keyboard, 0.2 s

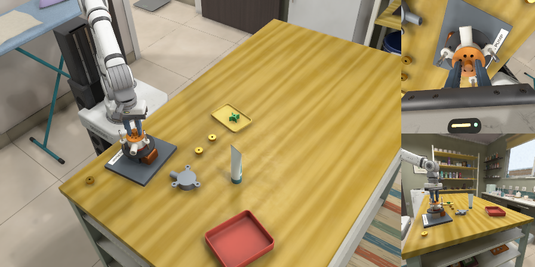R -292 887 932, 0 100 -1, -100 0 7, 26. Camera 1025, -5 70 71, 100 7 0

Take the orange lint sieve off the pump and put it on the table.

> x26
